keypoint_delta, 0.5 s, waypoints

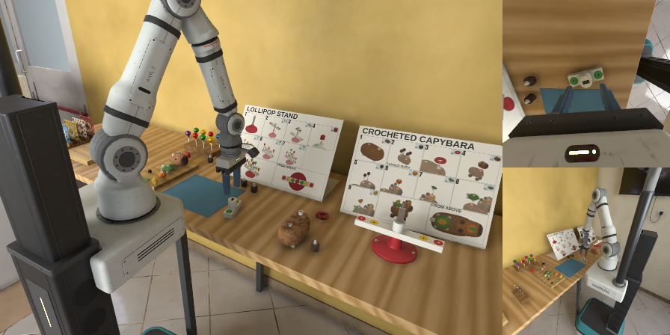R -67 538 992, 0 100 -1, -47 -1 -88, 51. Base. Camera 631, 0 43 91, 100 1 0

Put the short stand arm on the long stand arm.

R500558500495500503506500498 B500500500
